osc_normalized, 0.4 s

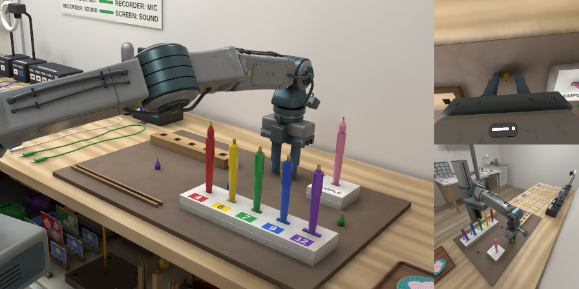R 637 -385 827, 0 0 -100, -23 -97 0, 34. Camera -397 -722 1281, 84 41 -35, 45 -89 3

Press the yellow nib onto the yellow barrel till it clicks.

[0.001, -0.002, -0.011, 0.000, 0.000, 0.000, 0.99]
